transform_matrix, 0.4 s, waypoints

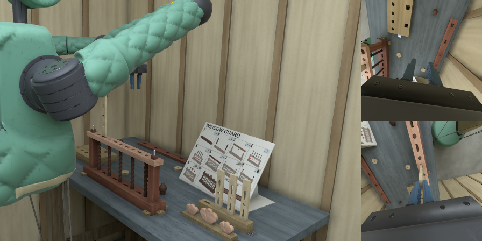R 504 297 402, 0 0 -100, -100 0 0, 8. L 802 484 393, 0 0 -100, 100 0 0, 30. Base. Camera -320 -1099 666, 66 72 -22, 74 -67 5
right matrix: 0.003 -1.000 0.000 0.504 -1.000 -0.003 -0.001 0.297 0.001 0.000 -1.000 0.402; gripper: 0.008
left matrix: -0.001 1.000 -0.001 0.802 1.000 0.001 0.001 0.484 0.001 -0.001 -1.000 0.393; gripper: 0.030
base: 0.000 0.000 0.000

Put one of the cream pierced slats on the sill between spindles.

right matrix: 0.004 -1.000 -0.002 0.504 -1.000 -0.004 -0.004 0.297 0.004 0.002 -1.000 0.282; gripper: 0.000
